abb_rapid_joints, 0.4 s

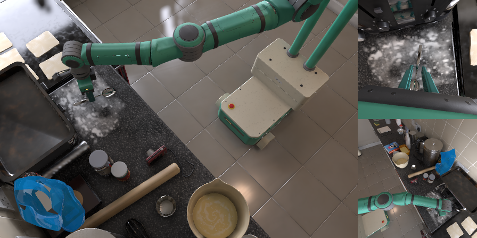R joints 12 88 88 29 -86 -85 -21, 816 -353 34, 7 -3 -100, -34 -94 0, 29. Camera 920 332 1108, -27 -31 -91, -76 66 0
MoveAbsJ [11.5,87.8,87.9,28.9,-85.6,-85.1,-20.7], vmax, fine, tool0;
g_MoveTo 28.8;

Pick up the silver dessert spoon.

MoveAbsJ [13.1,86.4,87.5,25.5,-85.2,-84.1,-19.1], vmax, fine, tool0;
